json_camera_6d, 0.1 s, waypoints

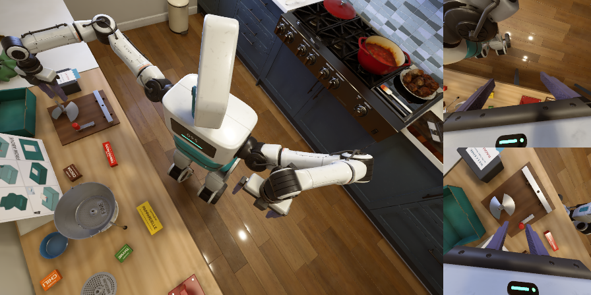R -749 -233 941, -15 42 90, 97 24 5, 48. L 106 190 711, -16 41 90, 82 56 -11, 128. Base. Camera 1089, 16 -41 -90
{"right": {"position": [-0.749, -0.233, 0.941], "rotation": [0.196, -0.876, 0.442, 0.969, 0.241, 0.047], "gripper": 0.048}, "left": {"position": [0.106, 0.190, 0.711], "rotation": [0.549, -0.718, 0.428, 0.820, 0.562, -0.109], "gripper": 0.128}, "base": [0.000, 0.000, 0.000]}

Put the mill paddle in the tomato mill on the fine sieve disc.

{"right": {"position": [-0.817, -0.253, 0.994], "rotation": [0.190, -0.878, 0.439, 0.969, 0.239, 0.059], "gripper": 0.048}, "left": {"position": [0.105, 0.190, 0.711], "rotation": [0.549, -0.718, 0.428, 0.820, 0.562, -0.111], "gripper": 0.128}, "base": [0.000, 0.000, 0.000]}
